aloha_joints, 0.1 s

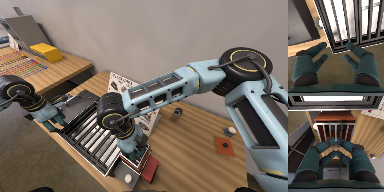R joints 106 2 -96 114 -66 89 -42, 238 25 256, -12 -23 -97, 86 -50 1, 0, tips 19 -7 131, 19 7 131, -19 5 130, -19 -5 130. L joints 103 96 -100 125 -89 93 -107, 352 390 240, 0 0 -100, -72 -70 0, 44, tips 19 30 131, 19 -30 131, -19 -30 131, -19 30 131. Torso joints 722. Base. Head 0 47. Camera 133 2 662, 68 0 -73, 0 -100 0
[1.791, 1.677, -1.742, 2.181, -1.562, 1.620, -1.865, 0.39, 0.019, 0.030, 0.131, 0.019, -0.030, 0.131, -0.019, -0.030, 0.131, -0.019, 0.030, 0.131, 1.847, 0.039, -1.679, 1.982, -1.160, 1.553, -0.725, 0.00, 0.019, -0.007, 0.131, 0.019, 0.007, 0.131, -0.019, 0.005, 0.130, -0.019, -0.005, 0.130, 0.722, 0.000, 0.000, 0.000, 0.001, 0.820]

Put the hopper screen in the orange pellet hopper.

[1.791, 1.677, -1.742, 2.181, -1.562, 1.619, -1.866, 0.40, 0.019, 0.030, 0.131, 0.019, -0.030, 0.131, -0.019, -0.030, 0.131, -0.019, 0.030, 0.131, 1.856, 0.013, -1.686, 1.976, -1.164, 1.570, -0.731, 0.00, 0.019, 0.009, 0.123, 0.019, -0.016, 0.118, -0.019, -0.015, 0.118, -0.019, 0.015, 0.118, 0.722, 0.000, 0.000, 0.000, 0.001, 0.820]
